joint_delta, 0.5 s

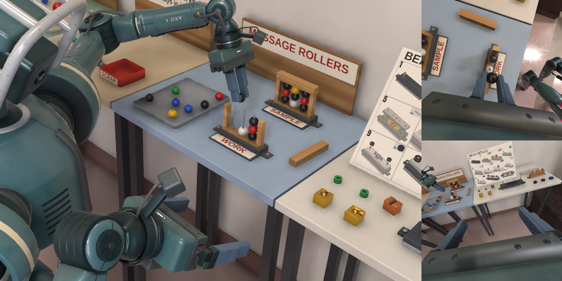R joints 50 58 -5 141 -91 76 23, 374 -157 274, 62 66 -42, 73 -68 0, 110. L joints -42 91 58 94 -76 89 -32, 418 486 132, 28 -23 -93, -63 -78 1, 22. Torso joints 278. Base. Camera 385 -776 820, -2 84 -55, 100 5 4

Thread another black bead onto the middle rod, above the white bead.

L485518482492513465486478 B500500500
